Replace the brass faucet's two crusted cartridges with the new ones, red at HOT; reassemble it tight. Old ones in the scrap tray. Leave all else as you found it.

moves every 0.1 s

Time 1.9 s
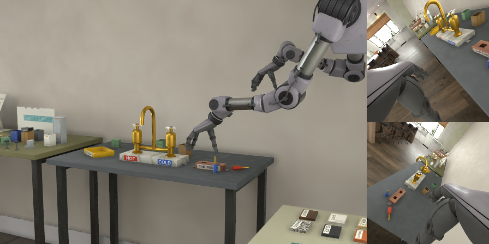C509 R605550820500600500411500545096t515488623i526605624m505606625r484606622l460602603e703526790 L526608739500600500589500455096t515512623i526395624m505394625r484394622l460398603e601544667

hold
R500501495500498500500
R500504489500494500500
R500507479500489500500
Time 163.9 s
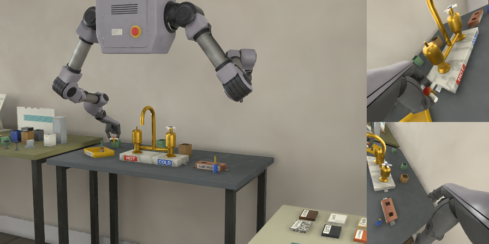C509 R569560794500600500490500599096t515488623i526605624m505606625r484606622l460602603e557539695 L411619868504600503414504449005t513468624i521441625m505456564r488459557l473461552e368545783

L528458505
L533461506t508472489m500499499r500498499l500499499
L536466506
L537470505
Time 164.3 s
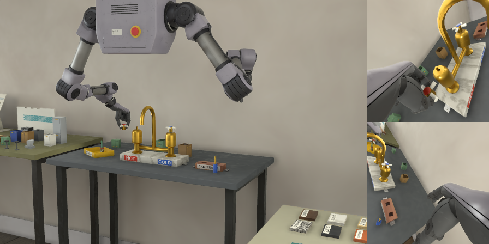C509 R569560794500600500490500599096t515488623i526605624m505606625r484606622l460602603e556539695 L426603870504600503414505448005t513468624i521441625m505456563r488457556l472460551e372547783

L532477505
L521485503
L511491502
L505496501
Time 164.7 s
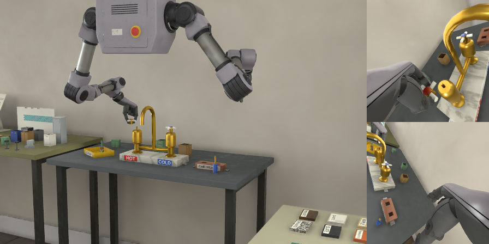C509 R569560794500600500490500599096t515488623i526605624m505606625r484606622l460602603e556539695 L434597872504600503414505448005t513468624i521441625m505455563r488457556l472460551e381550785

hold
hold
hold
L505500497
L511500494
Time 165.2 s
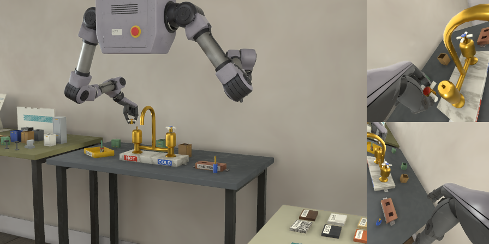C509 R569560794500600500490500599096t515488623i526605624m505606625r484606622l460602603e556539695 L435597871504600502414505449005t513468624i521441625m505455563r488457556l472460551e382551784

L517500491t509473489i498527486
L519501491
L514505493
L506508497
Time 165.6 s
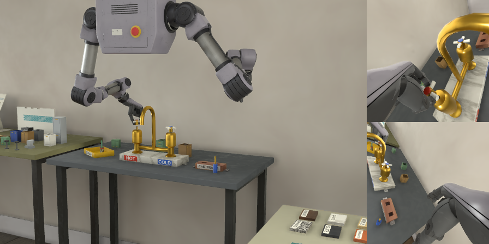C509 R569560794500600500490500599096t515488623i526605624m505606625r484606622l460602603e556539695 L442598868504600502414505449006t516469624i521441625m505455563r488457556l472460551e390554780

L500509499
L499507500
L500504499t505472489
hold
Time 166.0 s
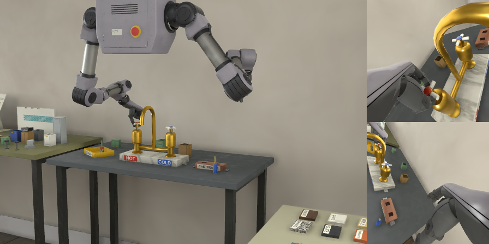C509 R569560794500600500490500599096t515488623i526605624m505606625r484606622l460602603e556539695 L442601867504600503414505449006t516469624i521441625m505455563r488457556l472460551e391554780

hold
hold
L499505499
L499508499
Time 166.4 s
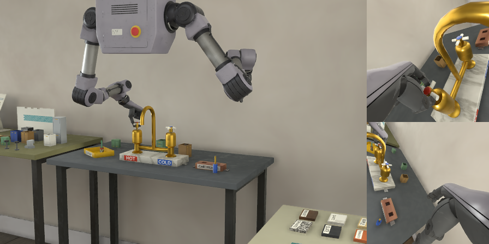C509 R569560794500600500490500599096t515488623i526605624m505606625r484606622l460602603e556539695 L442601867504600503414505449006t516469624i521441625m505455563r488457556l472460551e391554780

L499505499
L500502500
L501501500
hold
